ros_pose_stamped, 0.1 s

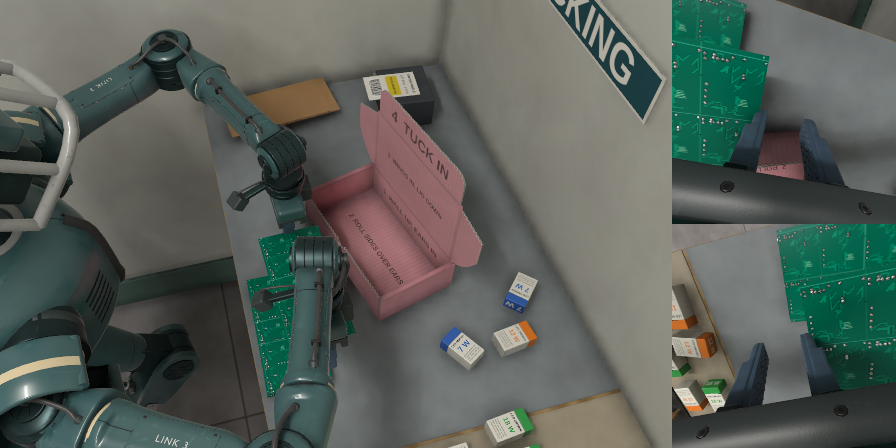R 419 -202 861, -2 -18 -98, 10 98 -18, 33. L 451 73 857, 1 16 -99, 11 98 16, 33. Base. Camera 256 -652 1821, 23 56 -80, 92 -39 -1
right_pose: {position: {x: 0.4192, y: -0.2017, z: 0.8614}, orientation: {x: -0.052, y: -0.995, z: 0.089, w: 0.006}}
right_gripper: {position: 0.0327}
left_pose: {position: {x: 0.4511, y: 0.0727, z: 0.8569}, orientation: {x: 0.054, y: 0.995, z: 0.079, w: 0.002}}
left_gripper: {position: 0.0327}
base: {forward: 0.0000, left: 0.0000, turn_left: 0.000}

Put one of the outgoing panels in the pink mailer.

right_pose: {position: {x: 0.4685, y: -0.1772, z: 0.8628}, orientation: {x: -0.021, y: -0.997, z: 0.077, w: -0.001}}
right_gripper: {position: 0.0350}
left_pose: {position: {x: 0.4847, y: 0.0880, z: 0.8573}, orientation: {x: 0.032, y: 0.997, z: 0.070, w: 0.001}}
left_gripper: {position: 0.0350}
base: {forward: 0.0001, left: 0.0000, turn_left: 0.000}
